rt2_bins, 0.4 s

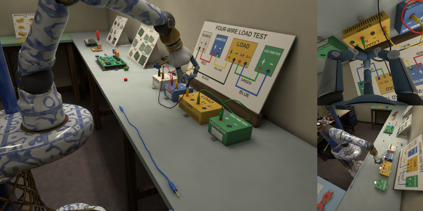R 609 -82 170, 49 8 -87, 67 61 43, 7, tips 0 -16 128, 8 -5 134, -8 -5 135. Base. Camera 137 -855 474, 36 83 -43, 92 -40 0

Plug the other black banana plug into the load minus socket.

0 151 147 120 200 73 122 222 128 128 128 128 128 128 128 128 128 128 128 128
